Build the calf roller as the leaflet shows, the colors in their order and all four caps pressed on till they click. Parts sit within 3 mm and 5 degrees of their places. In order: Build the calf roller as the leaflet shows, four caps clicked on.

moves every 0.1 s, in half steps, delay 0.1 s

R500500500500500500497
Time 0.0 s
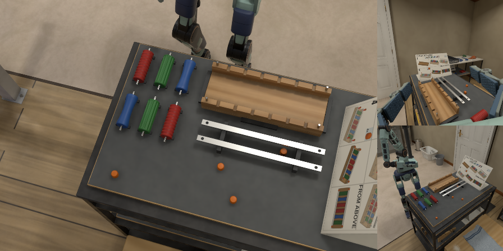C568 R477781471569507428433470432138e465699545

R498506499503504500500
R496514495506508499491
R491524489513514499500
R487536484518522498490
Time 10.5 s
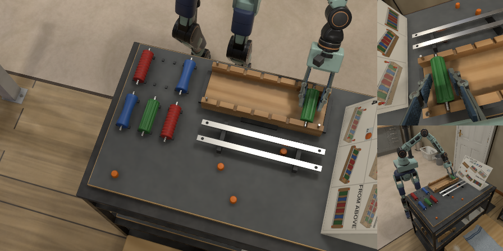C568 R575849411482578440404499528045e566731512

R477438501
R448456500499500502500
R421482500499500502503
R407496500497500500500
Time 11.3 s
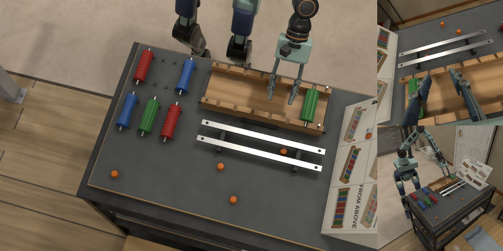C568 R547837412482576438404499528049e558719516

R396502502
R393500502e518526488
R394500501497500500504e509526477
R394502501496500502500
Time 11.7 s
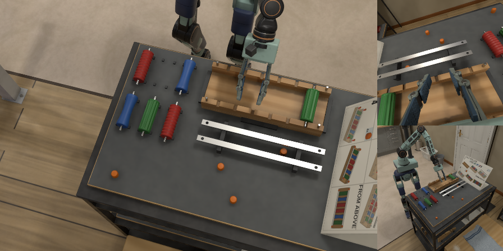C568 R523837412481575437404499528049e563724515

R396502502496500502505
R393500502
R394500501497502500500
R394502501
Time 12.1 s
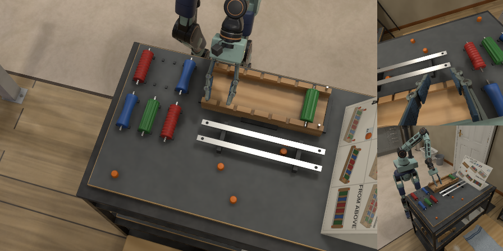C568 R500837413481574435404499527054e562730507

R396502502498500503503e467530440
R391500501496500502500e461532438
R391500501e449528437
R396500502497500500500
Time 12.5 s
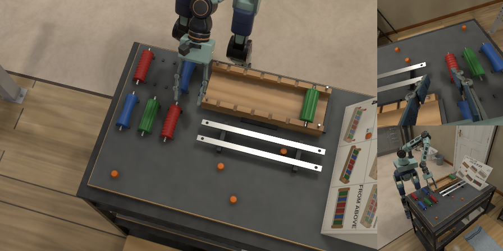C568 R476837413480572434404499528057e554736493

R396500502496500502503
R394500501e428522446
R394500501497500500500e426526449
R393500502e419524455
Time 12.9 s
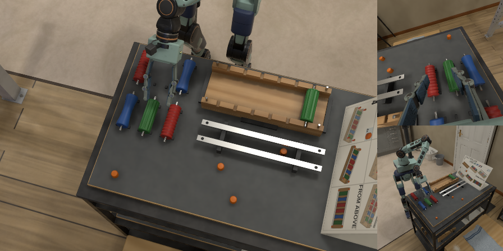C568 R453837414480571432404499528060e539741481

R400506502497500500500e420526460
R421520500
R446534501
R472540502499502502500
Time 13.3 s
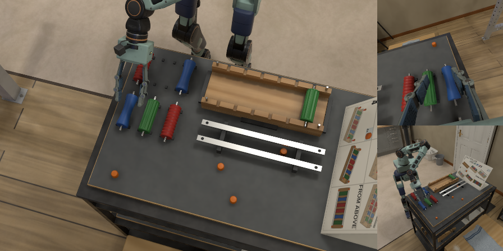C568 R432840414480570431404499527060e522746472

R492534501
hold
R500504500
hold
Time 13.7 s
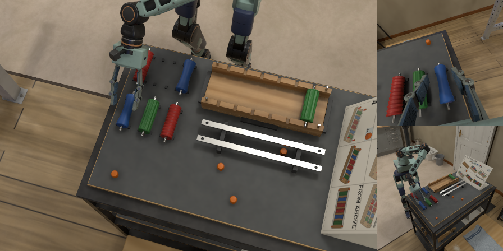C568 R428846414479570431404499528060e517752469

hold
R501522498e503524492
R500544500
R500554500
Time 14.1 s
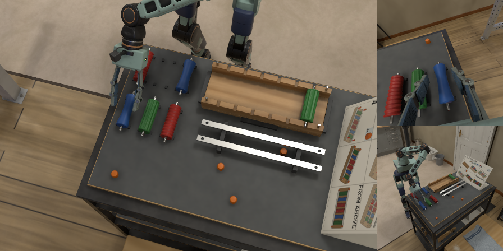C568 R428850414479570431404499528060e518754468

R497550500
R500530500
R500508500
hold
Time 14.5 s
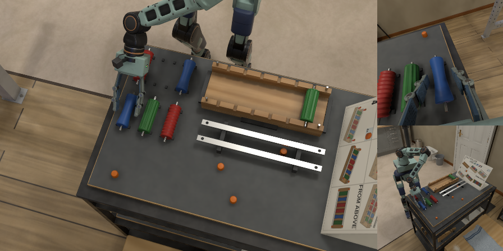C568 R428858414479569431404499528060e516761466

R500500500500500500460
R500500500500498500460
R500500500500498500460
R500500500500500500468
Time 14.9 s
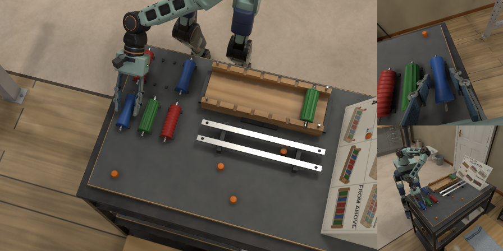C568 R428858414480569431404499527044e516761466

hold
hold
hold
hold
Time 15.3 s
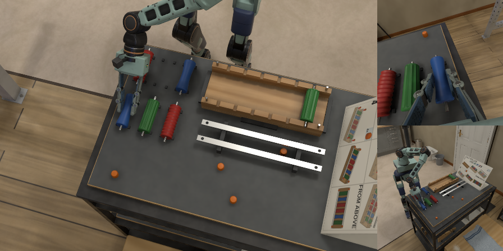C568 R428858414480569431404499527031e516761466

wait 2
R500482500e508492503
R503460500
R517436500
R536424501e542436527
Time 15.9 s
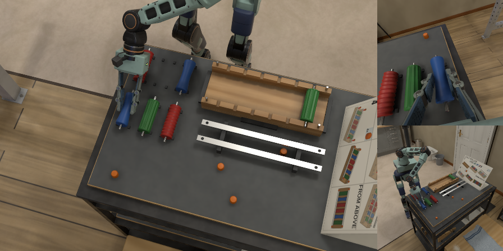C568 R428854414480570431404499527031e517758467

R568442502e569448534
R596466502e586460541
R609482502
R612488501
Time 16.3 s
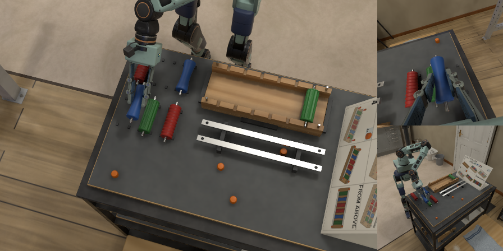C568 R442841414479569431404499528031e531746474

R609490502e584474558
R612492501
R614492502
R611490503e567476572
